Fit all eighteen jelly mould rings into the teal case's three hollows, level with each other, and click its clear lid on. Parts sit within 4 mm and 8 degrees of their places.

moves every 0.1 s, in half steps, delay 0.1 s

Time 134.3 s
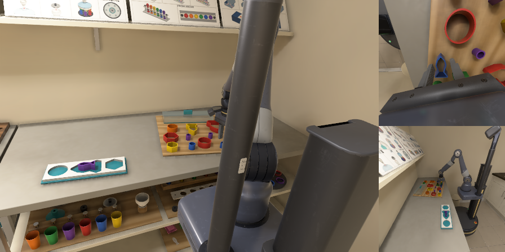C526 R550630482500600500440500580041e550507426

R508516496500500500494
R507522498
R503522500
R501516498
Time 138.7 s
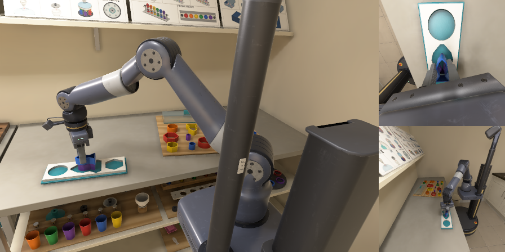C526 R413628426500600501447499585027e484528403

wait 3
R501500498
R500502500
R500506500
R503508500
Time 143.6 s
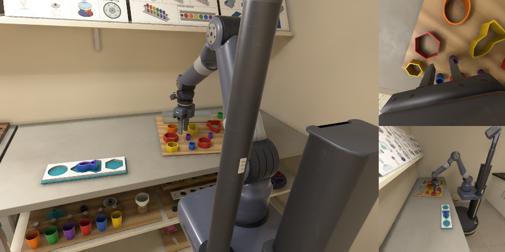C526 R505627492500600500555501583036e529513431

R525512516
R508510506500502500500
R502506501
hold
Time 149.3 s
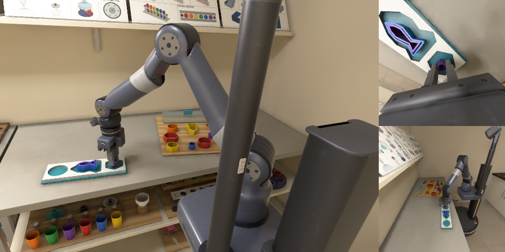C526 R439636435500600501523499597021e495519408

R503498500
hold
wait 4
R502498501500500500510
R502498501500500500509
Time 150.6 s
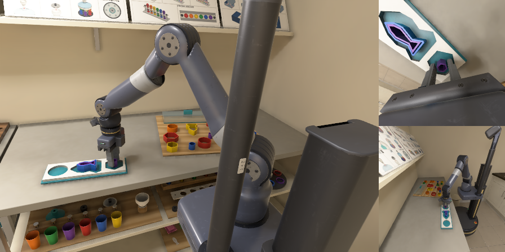C526 R439635435500600501523499597030e496519408

R532450514500510500500
R561456529500520500513
R590474543500530500500
R612492554500536500500
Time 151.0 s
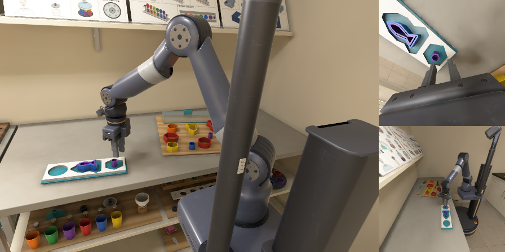C526 R445626438500600501531499595033e504513407

R623498560500538500500
R626498562500540500500
R626498562500542500500
R627500564500542500500
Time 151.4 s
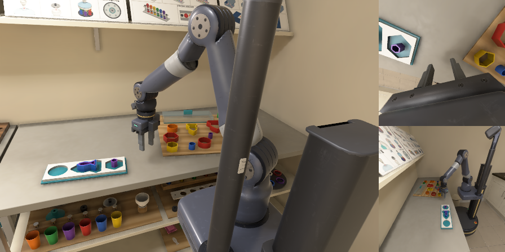C526 R471624451500600501556499583043e518507410

R627500564501542498500
R627500564501542498500
R627500564500542500500
R629498565500542500500
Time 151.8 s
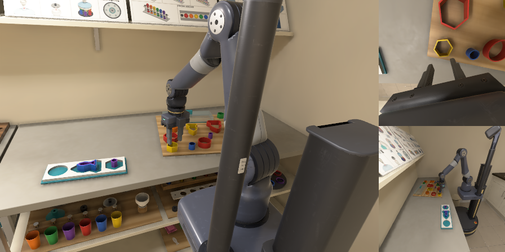C526 R498625464500600500579500561043e530505414

R627498564501542498500
R626500565501542498500
R628500566501542498500
R627498564501540498500
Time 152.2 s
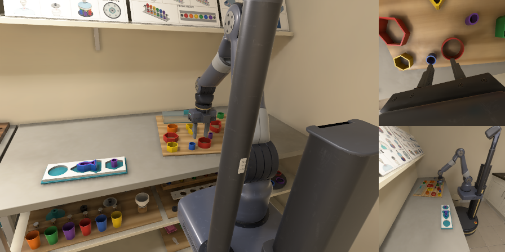C526 R525624478499600500594501533043e540505420

R627498564501540498500
R626500565501542498500
R629500565500542497500
R625498564498540499500
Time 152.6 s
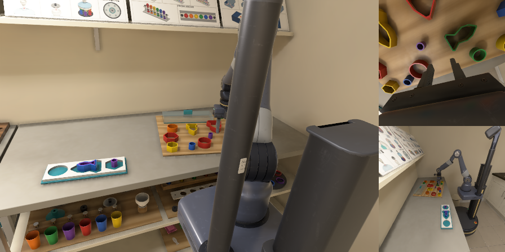C526 R553624492499600500600501503043e551509428

R626498565500542500500
R621502562501540498500
R606506552501534498500
R581512541501526498500
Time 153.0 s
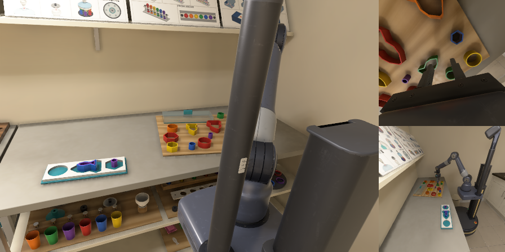C526 R579625505499600500596500473043e563516438

R552518527501518498500
R525520514501510498500
R508518503
R503512500
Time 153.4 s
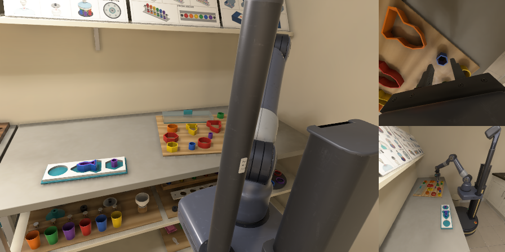C526 R592628512500600500591500459043e570523444

hold
hold
R498498499
hold
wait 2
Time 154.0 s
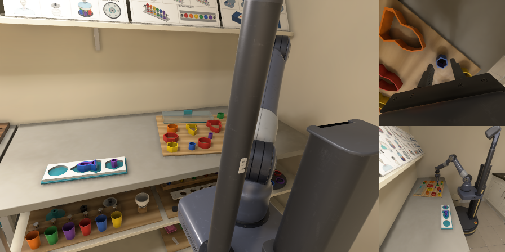C526 R592630512500600500591500459043e570524445

R497498498
hold
hold
hold
R501508498500510500500
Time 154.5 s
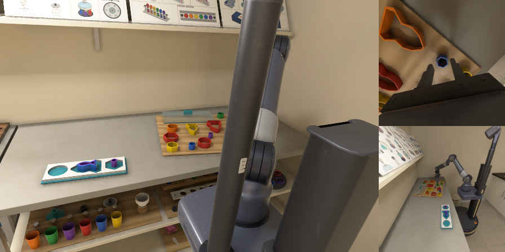C526 R592630512500600500591500459043e570523445

R501518498500518500493
R501524498500512500500
R501524498
R501520498
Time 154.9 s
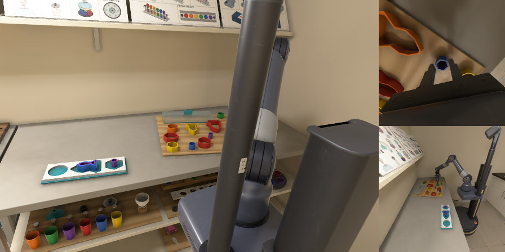C526 R592634512500600500587500451036e570525446

R501512498500500500485
hold
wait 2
R498496499
R492482494500498500500
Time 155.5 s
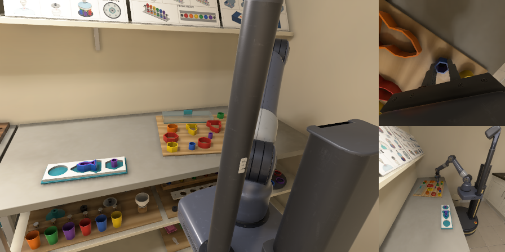C526 R592636512500600500587500451029e571526447

R481464488500494500500
R457450477500486500500
R429446464500476500500
R405460451500466500500
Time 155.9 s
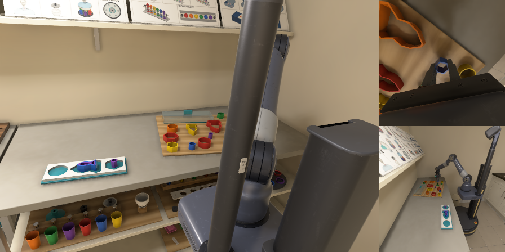C526 R588630509500600500590500456029e567521443

R388480443499462502500
R380494440499460502500
R379498438499458502500
R379500438500458500500
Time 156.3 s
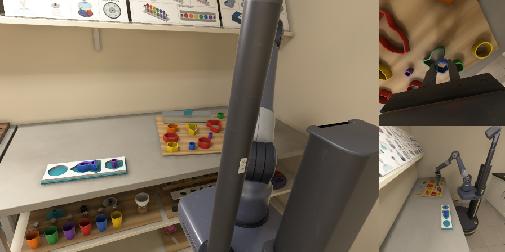C526 R565624498500600500598500482029e556512433

R380500440500458500500
R381500438499458502500
R381500438499458502500
R379500438500458503500
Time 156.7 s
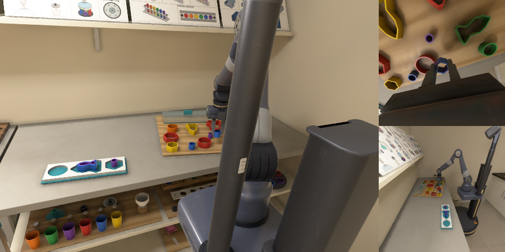C526 R539624485501600500599499513029e545506424

R380500440499460502500
R380500440499460502500
R379500441499458502500
R379498441499458502500
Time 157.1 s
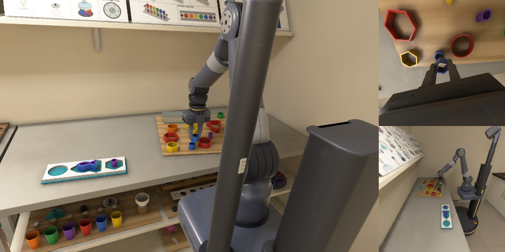C526 R512624472501600500590499543029e535504417

R381498442499458502500
R380498440500458503500
R379500438500458503500
R377500440499458502500
